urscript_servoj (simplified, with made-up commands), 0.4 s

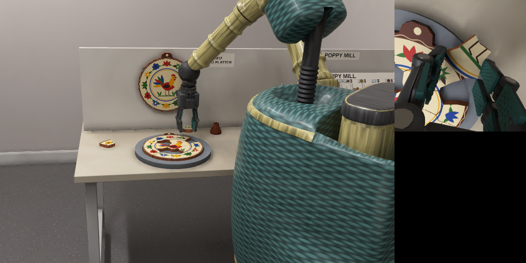R joints 146 21 4 107 -30 -42 48, 716 -340 68, 1 0 -100, -57 -82 0, 48. Torso joints 487. Base. Camera -398 946 711, 59 -72 -36, -76 -65 4
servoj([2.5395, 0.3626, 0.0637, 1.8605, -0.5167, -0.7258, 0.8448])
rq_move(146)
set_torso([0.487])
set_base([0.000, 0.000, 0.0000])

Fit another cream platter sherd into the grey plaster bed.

servoj([2.5877, 0.2976, 0.1776, 2.0413, -0.5782, -0.6626, 0.7733])
rq_move(164)
set_base([0.000, 0.000, -0.0003])
